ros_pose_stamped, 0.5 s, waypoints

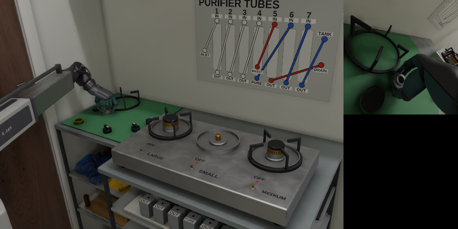R 817 186 25, 0 0 -100, 50 -87 0, 40, tips 15 18 122, 24 72 123, 6 72 123, -9 31 78, -18 32 70. Base. Camera -216 -939 706, 73 53 -44, 56 -82 -7
pose: {position: {x: 0.8168, y: 0.1860, z: 0.0246}, orientation: {x: -0.966, y: -0.259, z: 0.002, w: 0.000}}
gripper: {position: 0.0395}
thumb: {thumb_x: 0.0152, thumb_y: 0.0179, thumb_z: 0.1224}
index: {index_x: 0.0237, index_y: 0.0725, index_z: 0.1230}
middle: {middle_x: 0.0059, middle_y: 0.0723, middle_z: 0.1232}
ring: {ring_x: -0.0088, ring_y: 0.0314, ring_z: 0.0784}
little: {little_x: -0.0184, little_y: 0.0321, little_z: 0.0703}
base: {forward: 0.0000, left: 0.0000, turn_left: 0.000}

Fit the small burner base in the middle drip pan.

pose: {position: {x: 0.8168, y: 0.1859, z: 0.0246}, orientation: {x: -0.966, y: -0.259, z: 0.002, w: 0.000}}
gripper: {position: 0.0217}
thumb: {thumb_x: 0.0166, thumb_y: 0.0376, thumb_z: 0.1175}
index: {index_x: 0.0224, index_y: 0.0597, index_z: 0.1216}
middle: {middle_x: 0.0060, middle_y: 0.0589, middle_z: 0.1194}
ring: {ring_x: -0.0087, ring_y: 0.0297, ring_z: 0.0718}
little: {little_x: -0.0159, little_y: 0.0313, little_z: 0.0638}
base: {forward: -0.0001, left: 0.0000, turn_left: 0.000}
